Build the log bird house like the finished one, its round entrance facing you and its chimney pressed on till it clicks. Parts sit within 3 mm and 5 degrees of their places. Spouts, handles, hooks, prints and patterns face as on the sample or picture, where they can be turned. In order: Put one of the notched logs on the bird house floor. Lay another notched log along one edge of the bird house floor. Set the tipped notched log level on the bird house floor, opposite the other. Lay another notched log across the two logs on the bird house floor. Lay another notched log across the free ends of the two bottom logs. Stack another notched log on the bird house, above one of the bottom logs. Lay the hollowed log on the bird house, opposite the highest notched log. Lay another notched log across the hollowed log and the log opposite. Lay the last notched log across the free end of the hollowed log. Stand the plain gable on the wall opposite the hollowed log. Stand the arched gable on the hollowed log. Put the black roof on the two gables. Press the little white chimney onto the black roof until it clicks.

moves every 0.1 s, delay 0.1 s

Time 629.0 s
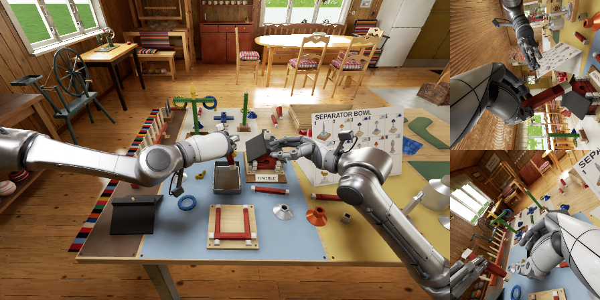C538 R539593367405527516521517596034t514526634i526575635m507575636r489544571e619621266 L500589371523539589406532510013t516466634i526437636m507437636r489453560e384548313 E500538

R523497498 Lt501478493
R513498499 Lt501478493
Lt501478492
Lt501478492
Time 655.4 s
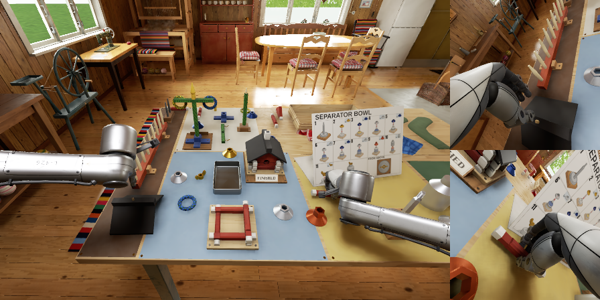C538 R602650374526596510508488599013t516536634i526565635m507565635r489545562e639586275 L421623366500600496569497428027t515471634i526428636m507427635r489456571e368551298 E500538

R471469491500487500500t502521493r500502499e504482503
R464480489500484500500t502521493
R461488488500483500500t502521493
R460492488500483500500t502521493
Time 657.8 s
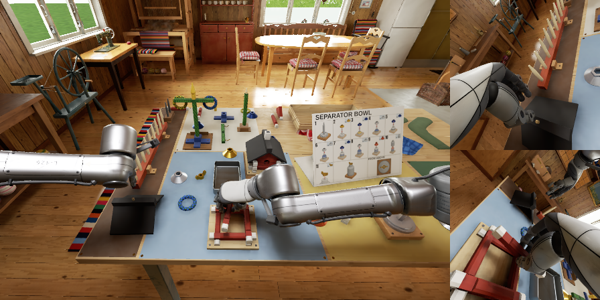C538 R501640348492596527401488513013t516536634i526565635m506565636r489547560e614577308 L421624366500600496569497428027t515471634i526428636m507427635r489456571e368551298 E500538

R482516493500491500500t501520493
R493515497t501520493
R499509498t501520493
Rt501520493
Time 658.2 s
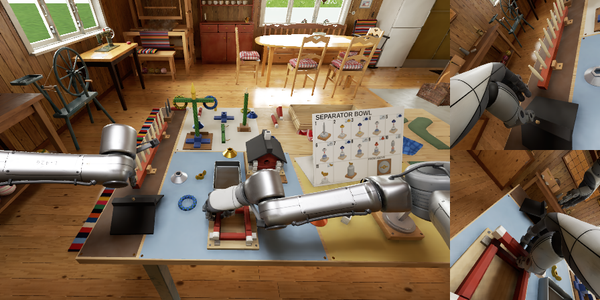C538 R494646346489596526401488502013t516536634i526565635m506565636r489547560e607578313 L421624366500600496569497428027t515471634i526428636m507427635r489456571e368551298 E500538

R501499499500500501500t501520493
Rt501520493
Rt501520493
Rt501520493
Rt501520493
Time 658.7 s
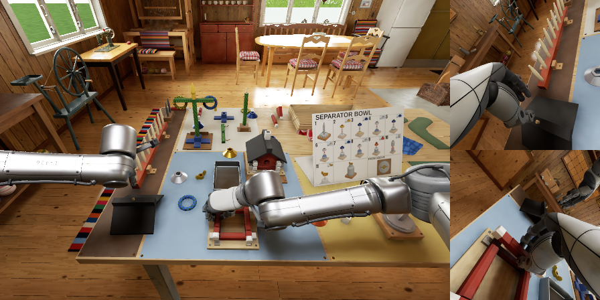C538 R494647346488596526401488502013t516536634i526565635m506565636r489547560e607579313 L421624366500600496569497428027t515471634i526428636m507427635r489456571e368551298 E500538

R501499499t501520493
R502499499t501520493
Rt501520493
Rt501520493
Rt501520493i498490496
Rt501520493
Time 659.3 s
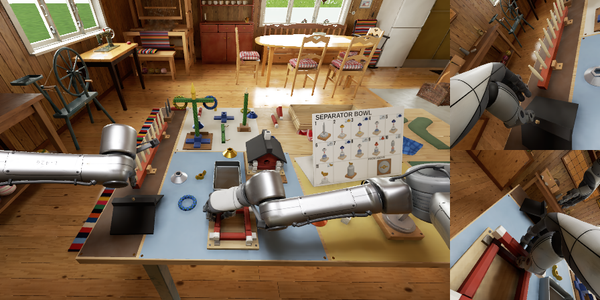C538 R494647346488596526401487502013t516536634i526565635m506565636r489547560e607579312 L421623366500600496569497428027t515471634i526428636m507427635r489456571e368551298 E500538

R500500499500499499500t501520493
R500501499500498499500t501520493
R500501499500498499500t501520493
R500502498500498498500t501520493
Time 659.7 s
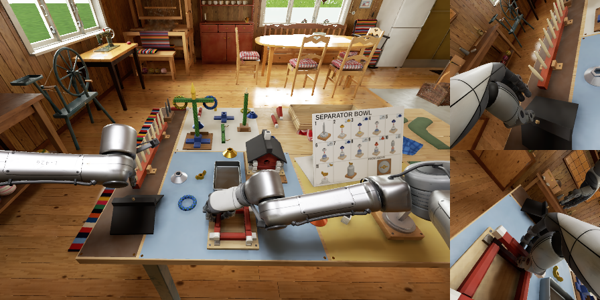C538 R494647346489596526401488500013t516536634i526565635m506565636r489547560e607578313 L421623366500600496569497428027t515471634i526428636m507427635r489456571e368551298 E500538

R500503498500498498500t500520493
R500505499500498499500t500520493
R500506499t500520493
R500506499t500520493
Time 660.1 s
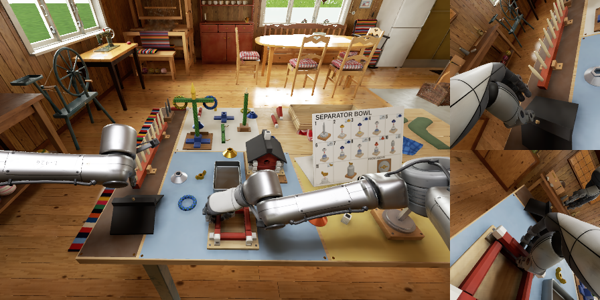C538 R494649346490596525400491497013t516536634i526565635m506565636r489547560e605577315 L421623366500600496569497428027t515471634i526428636m507427635r489456571e368551298 E500538

R500505499t500520493
Rt500520493
Rt500520493
Rt500520493
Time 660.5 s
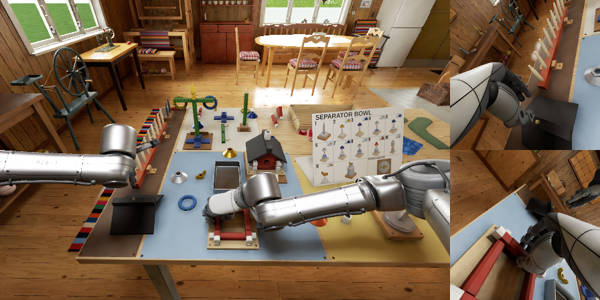C538 R494651346490596526400491497013t516536634i525565635m506565636r489547560e605578314 L421623366500600496569497428027t515471634i526428636m507427635r489456571e368551298 E500538

Rt500520493
Rt500510497i499495499m500495498
Rt500499500i500499500m500499500
Ri500501500m500501500
hold
Rt500500499i500501500m500501500
Rt500499500i500501500m500501500
Rt499496500i500505500m500505500
Rt499495500i500506500m500506499r500498505
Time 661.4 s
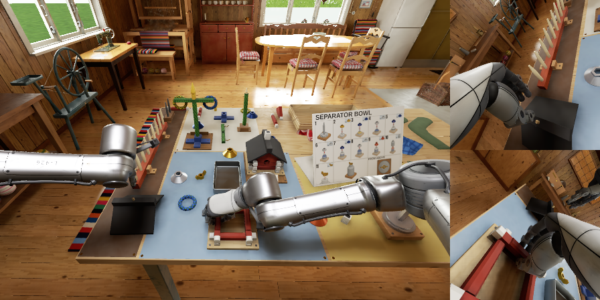C538 R494651346490596525400491497018t516533634i526567635m506567636r489547560e605578314 L421624366500600496569497428027t515471634i526428636m507427635r489456571e368551298 E500538

Rt499496500i500504500r500497507
Rt500499500r500497507
R501494498r500499506 L499493499
R500485498 L495483499
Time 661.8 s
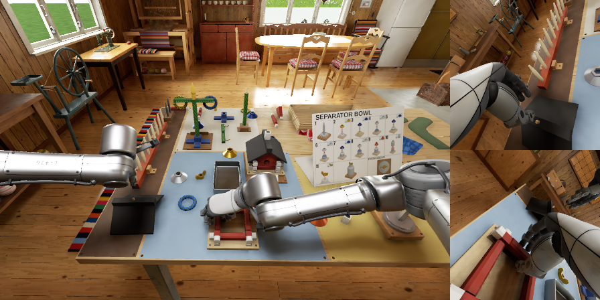C538 R494651346490596525400491497027t515529634i526572635m506573635r489543568e605578314 L421623366500600496569497428027t515471634i526428636m507427635r489456571e368551298 E500538

R495474495501500499500 L490470499
R488465491502500498500r500500501 L485459498
R480463486503501498500 L483452498e491473485
R471467480503501496500 L482450499e493472485
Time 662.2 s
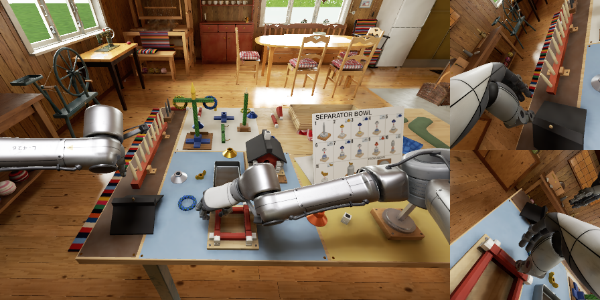C538 R490639344492596527400492497027t515529634i526572635m506573635r489544571e604573316 L416609366501600496569497428027t515471634i526428636m507427635r489456571e365544294 E500538

R466472478503501495500e465490518 L482449500e495474485
R465475477504501495500e461491518 L482449500
R465475476504502495500e457489517 L483450499
R465474476504502495500e453485516 L484452499
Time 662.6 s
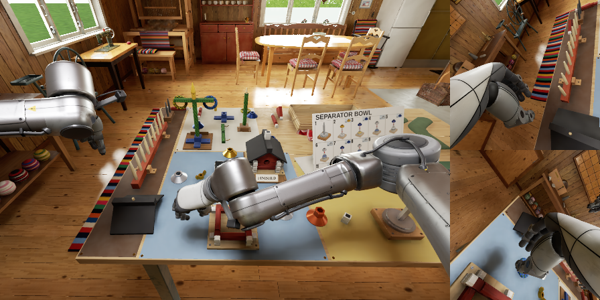C538 R476627335500595532400500499027t515529634i526572635m506573635r489544571e591569323 L408587367501600496569497428027t515471634i526428636m507427635r489456571e362532286 E500538

R466475477504501496500e453484513 L487460499
R468477478504501496500e454483510 L491471499
R474481482503501497500 L495483499
R482486487502500498500 L499492499
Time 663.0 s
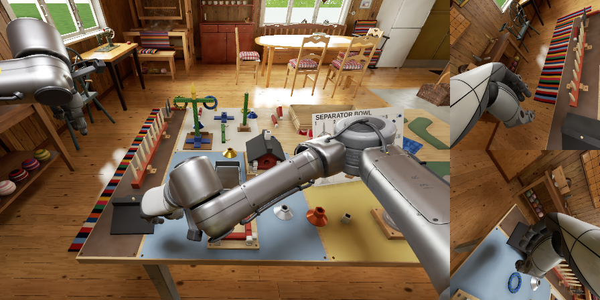C538 R461617326507592538400507501027t515529634i526572635m506573635r489544571e570562330 L402572367501600496569497428027t515471634i526428636m507427635r489456571e361526282 E500538

R491492492501500499500
hold
R501498499
R501499499
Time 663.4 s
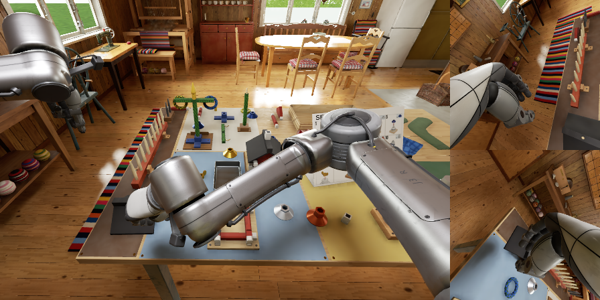C538 R457614323508592539400508502027t515529634i526572635m506573635r489544571e562559330 L402571367501600496569497428027t515471634i526428636m507427635r489456571e361525281 E500538

hold
B500502500
B500507500
B500514500
B500521499
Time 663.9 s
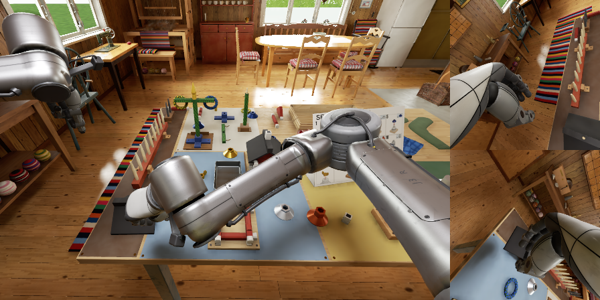C538 R457614323508592539400508502027t515529634i526572635m506573635r489544571e561559330 L402571367500600496569497428027t515471634i526428636m507427635r489456571e360525281 E500538

B499529499
B499536500
B499541500
B500547500
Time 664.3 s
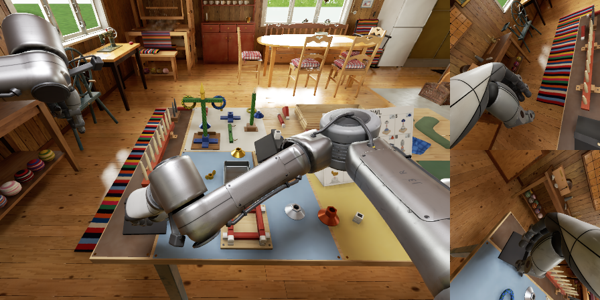C538 R457614323508592539400508502027t515529634i526572635m506573635r489544571e561559330 L402571367500600496569497428027t515471634i526428636m507427635r489456571e360525281 E500538

B500552499
B499556499
L500499499 B499559499
B499561500
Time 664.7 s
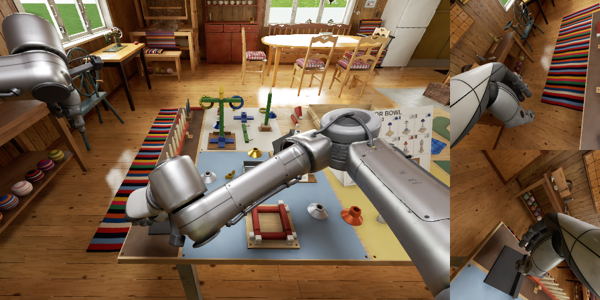C538 R457614323508592539400508502027t515529634i526572635m506573635r489544571e561559330 L402571367500600496569497428027t515471634i526428636m507427635r489456571e360525281 E500538

B499563500
B499563499
B499563499
B499563500
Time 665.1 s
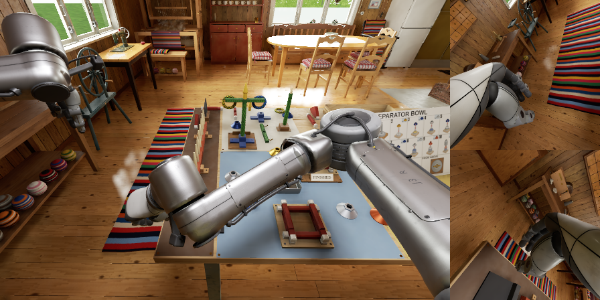C538 R457614323508592539400508502027t515529634i526572635m506573635r489544571e562559331 L402571367501600496569497428027t515471634i526428636m507427635r489456571e361525281 E500538

B499560500
B499557499
B499553499
B500550500
